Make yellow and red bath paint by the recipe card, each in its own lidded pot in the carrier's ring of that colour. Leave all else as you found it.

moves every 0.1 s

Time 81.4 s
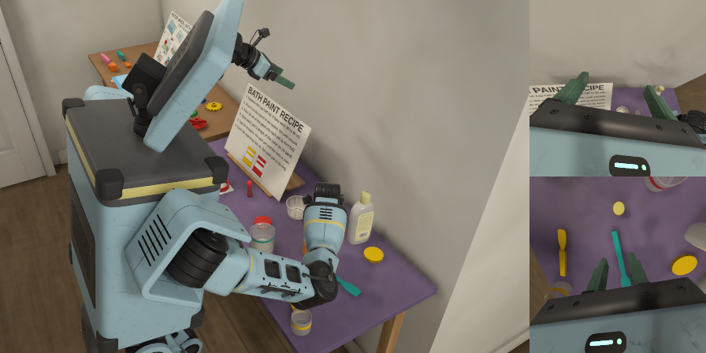C537 R547760497500600500570500571035e530710422 L522659585578558525530500405098e418672588

R500511500500501500500
R501522499
R500529499
R500529500
R499526500
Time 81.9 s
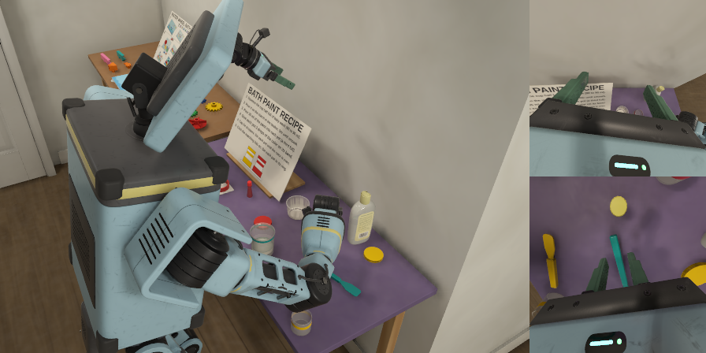C537 R547772497499600500571500570035e527713423 L522659585578558525530500405098e418672588

R500519500
R500514500
R500509500
R500504500
hold
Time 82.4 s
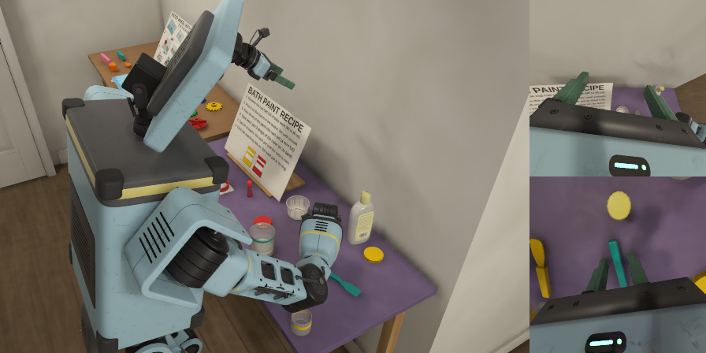C537 R547778497499600500571500570035e525714424 L522659585578557525530500405098e418672588

hold
R500500500500500500465
hold
hold
hold
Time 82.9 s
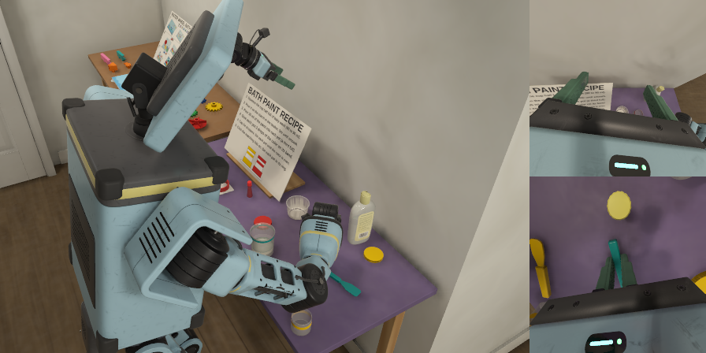C537 R547778497499600500571500570013e525714424 L522659585578558525530500405098e418672588

hold
hold
hold
hold
hold
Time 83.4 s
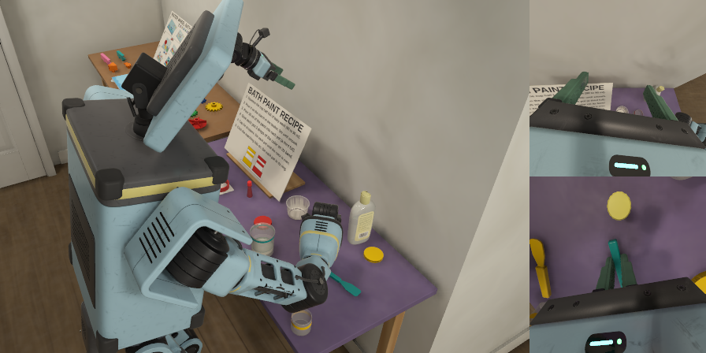C537 R547778497499600500571500570013e525714424 L522659585578558525530500405098e418672588

R500501500
hold
hold
R500486500
R499471500e510495493
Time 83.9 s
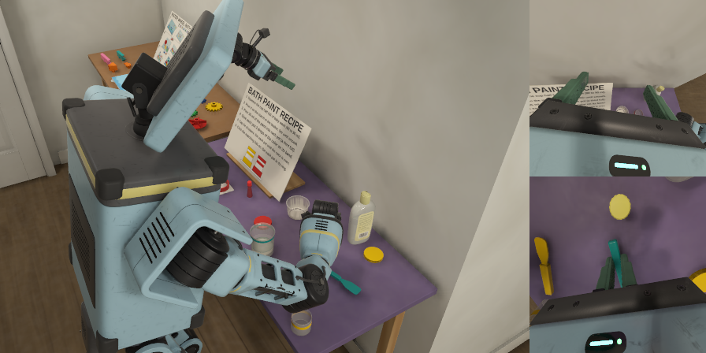C537 R547774497500600501571500571013e525714423 L522659585578558525530500405098e418672588

R495463500502501502500e511494490
R488463498505501505500
R480463498509501508500
R472468497512501511500
R468469497513502513500
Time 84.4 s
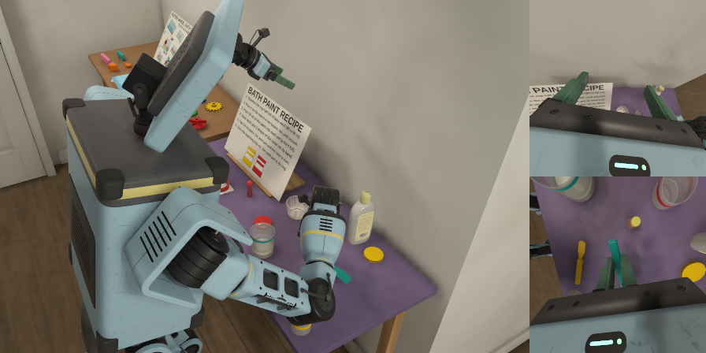C537 R537754496487598516572498569013e528715415 L522659585578558525530500405098e418672588

R468469497514502514500
R468469497514501513500
R468468497514501513500e491510482
R467467497514502514500e490510483
R468467497514502513500
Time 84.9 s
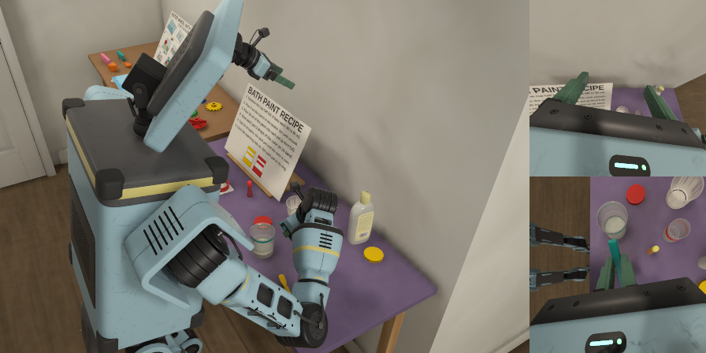C537 R519736494465584541575498566013e523721404 L522659585578557525530500405098e418672588

R469468497514501513500
R469466497514501513500
R469466497514501513500
R470467497514501513500
R474471497512501511500
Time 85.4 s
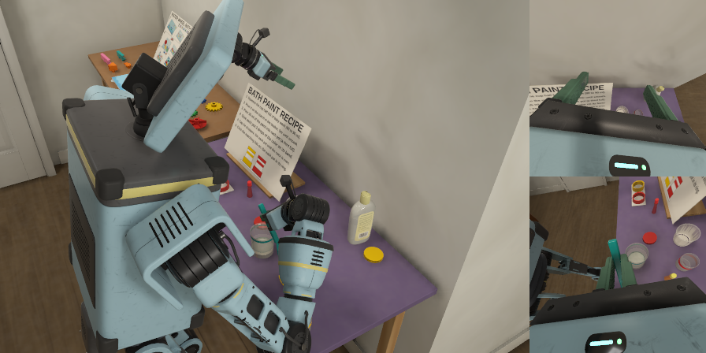C537 R504719492450563560577499564013e514728398 L522659585578557525530500405098e418672588

R479476497509501509500
R488486499506501505500
R496496500502500502500
hold
hold
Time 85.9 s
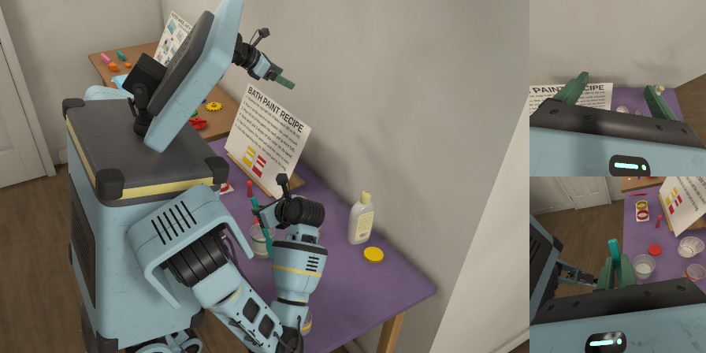C537 R498713491446553566577500564013e510731397 L522659585578558525530500405098e418672588

hold
hold
hold
R501500511505500504500
R502500521511500509500
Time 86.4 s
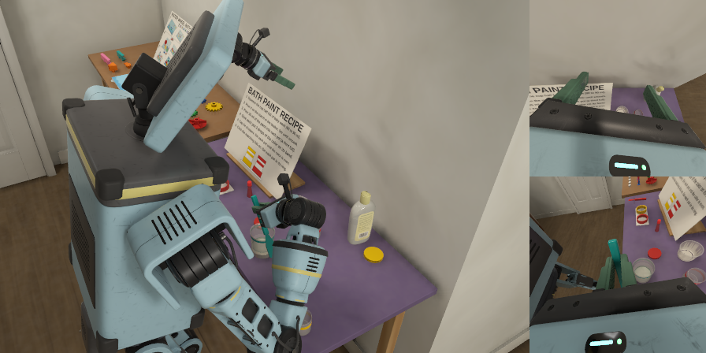C537 R498713494443547568577500564013e509731397 L522659585578557525530500405098e418672588

R503500526513501511500
R503499526513501511500
R503498526514500511500
R503498526514500511500
R503499526513500510500
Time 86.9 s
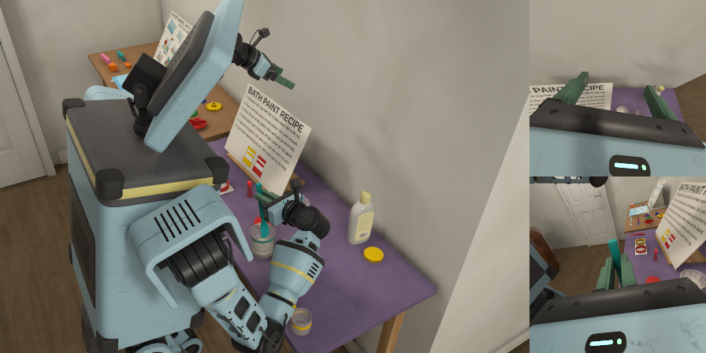C537 R500712508437515576577500564013e500735405 L522659585578558525530500405098e418672588

R503501524512500510500
R502510517509501508500
R501521509505501504500
R500528504502500501500
R500531501
